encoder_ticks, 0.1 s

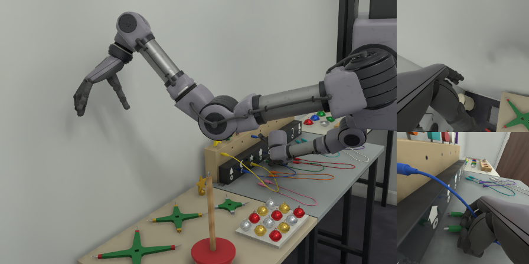R joints 2 21 66 -24 -65 135, 409 -583 -2, 41 -17 -89, -43 -90 -3, 0, tips 15 38 107, 21 52 109, 5 44 70, -11 40 62, -27 38 57. L joints 69 2 73 158 109 -166, 694 237 497, -6 9 -99, -86 -51 0, 96, tips 15 12 123, 26 -105 124, 5 -106 125, -16 -106 122, -40 -102 103. Torso joints 518. Base. Camera 62 1173 806, 35 -88 -34, -94 -34 -6
2066,2291,2799,1775,1309,3586,0,15,38,107,21,52,109,5,44,70,-11,40,62,-27,38,57,2832,2067,2874,3843,3290,159,96,15,12,123,26,-105,124,5,-106,125,-16,-106,122,-40,-102,103,518,0,0,2048

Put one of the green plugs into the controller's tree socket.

2057,2301,2856,1797,1255,3566,0,17,45,104,20,44,104,5,44,67,-11,40,59,-27,38,55,2833,2067,2873,3843,3290,159,96,15,12,123,26,-105,124,5,-106,125,-16,-106,122,-40,-102,103,518,0,0,2048
